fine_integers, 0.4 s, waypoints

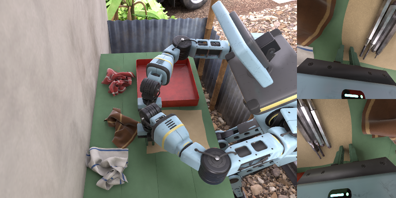R 591 -29 13, 1 1 -100, 100 -1 1, 17. L 597 119 13, 1 0 -100, -100 1 -1, 17. Base. Camera 642 735 974, -4 -68 -73, -100 6 0
59149,-2883,1336,-22301,-22108,-279,1700,59701,11906,1324,-22141,22267,-120,1721,0,0,0

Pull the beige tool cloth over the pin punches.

58797,-2855,1135,-22170,-22219,-245,1014,59254,11947,1125,-22204,22306,-27,957,6,0,-1
